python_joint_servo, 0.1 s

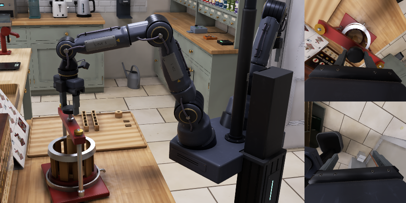R joints 51 -5 -13 90 -10 76 -63, 182 -567 1166, 0 0 -100, 0 -100 0, 110. L joints 37 8 -18 76 -9 79 -136, 277 596 1161, 0 0 -100, -99 -16 0, 53. Torso joints 589. Base. Camera -883 1291 1704, 68 -64 -36, -68 -73 3
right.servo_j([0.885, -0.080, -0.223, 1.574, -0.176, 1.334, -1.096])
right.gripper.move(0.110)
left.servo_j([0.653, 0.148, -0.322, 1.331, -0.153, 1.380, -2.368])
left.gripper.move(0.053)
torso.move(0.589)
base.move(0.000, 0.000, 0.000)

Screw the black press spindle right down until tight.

left.servo_j([0.677, 0.151, -0.291, 1.328, -0.164, 1.386, -2.712])
left.gripper.move(0.043)
